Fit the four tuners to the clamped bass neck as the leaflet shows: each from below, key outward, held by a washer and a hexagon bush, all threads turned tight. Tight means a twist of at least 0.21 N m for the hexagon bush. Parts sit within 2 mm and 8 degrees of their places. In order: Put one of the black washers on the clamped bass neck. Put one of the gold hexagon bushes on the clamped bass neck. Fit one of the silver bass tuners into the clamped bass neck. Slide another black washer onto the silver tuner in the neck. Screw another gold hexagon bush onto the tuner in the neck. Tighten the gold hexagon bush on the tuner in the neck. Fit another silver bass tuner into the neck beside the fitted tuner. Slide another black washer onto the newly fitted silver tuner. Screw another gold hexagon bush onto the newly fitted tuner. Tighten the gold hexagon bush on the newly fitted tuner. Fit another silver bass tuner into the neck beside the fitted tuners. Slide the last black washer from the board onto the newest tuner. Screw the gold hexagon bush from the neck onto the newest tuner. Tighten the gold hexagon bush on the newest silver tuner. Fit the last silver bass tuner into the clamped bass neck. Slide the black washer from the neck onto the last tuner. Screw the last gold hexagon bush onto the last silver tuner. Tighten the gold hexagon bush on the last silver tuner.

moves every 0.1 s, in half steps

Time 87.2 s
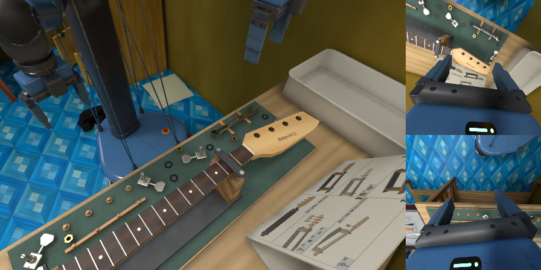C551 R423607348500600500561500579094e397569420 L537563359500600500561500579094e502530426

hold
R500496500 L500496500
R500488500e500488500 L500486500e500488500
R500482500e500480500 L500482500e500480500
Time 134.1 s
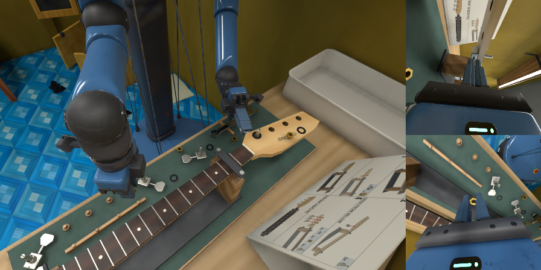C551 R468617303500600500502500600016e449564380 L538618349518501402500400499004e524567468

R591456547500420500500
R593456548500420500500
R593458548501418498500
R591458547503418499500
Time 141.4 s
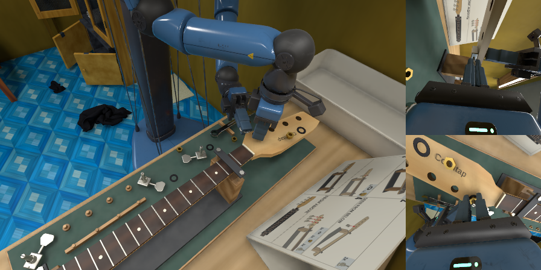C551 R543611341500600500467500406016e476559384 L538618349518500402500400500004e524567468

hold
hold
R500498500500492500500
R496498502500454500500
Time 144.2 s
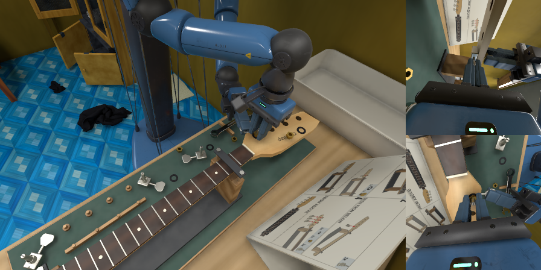C551 R543611342500600500435500576016e475559384 L538618349518501402500400499004e524567468

R499498502500508500500
R499498502500548500500
R499498502500588500500
R499500502500606500500
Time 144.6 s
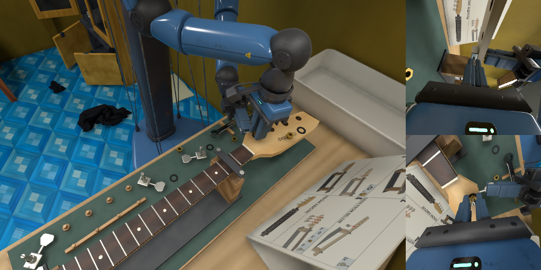C551 R543611342500600500474500597016e475559384 L538618349518500402500400500004e524567468

R499500502502610501500
R499500502502610501500
R499500502500610500500
R499498502500610500500
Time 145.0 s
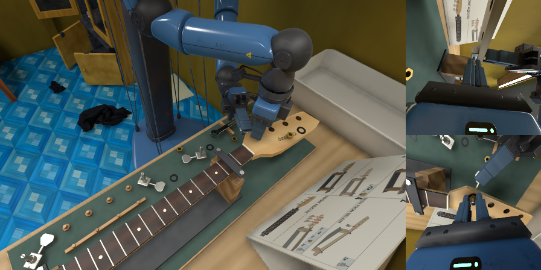C551 R542611342500600499554501584016e475559384 L538618349518501402500400499004e524567468

R499498502501610498500
R499500502501610498500
R499500502501610498500
R499500502501612498500
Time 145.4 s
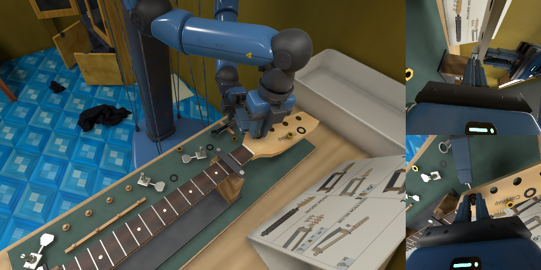C551 R542611342500600500599500516016e475559384 L538618349518500402500400499004e524567468

R499500502501612498500
R499500502501610498500
R499500502500610500500
R500500500500610500500
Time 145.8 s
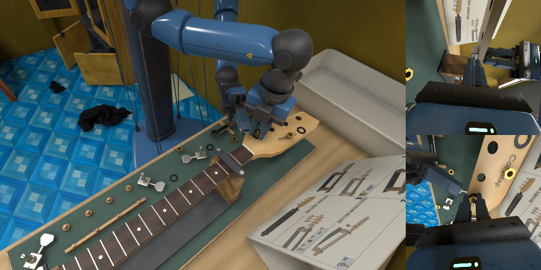C551 R542611342499600500584501446016e475559384 L538618349518500402500400500004e524567468

R500500500498610499500
R499500502498610499500
R499500502498612499500
R500500500498610499500
